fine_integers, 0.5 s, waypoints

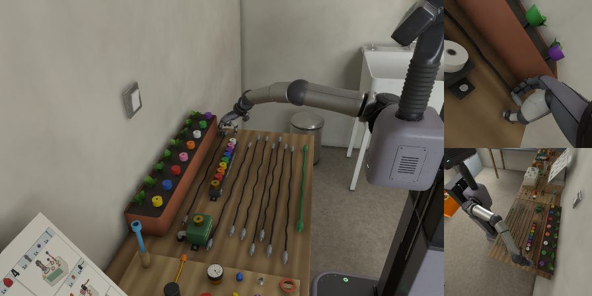R 646 -385 13, 0 -2 -100, 100 0 0, 40, tips 13 14 104, 20 68 106, 5 65 105, -9 34 56. Base. Camera 331 888 808, 22 -80 -56, -97 -23 -5
64620,-38506,1255,22074,22160,-283,4019,1266,1361,10437,1954,6796,10555,522,6482,10547,-854,3366,5570,0,0,0

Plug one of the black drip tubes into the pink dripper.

64613,-38514,1230,22077,22162,-292,2310,1268,2111,10439,1956,5778,10561,520,5418,10550,-855,3435,5569,-24,21,0
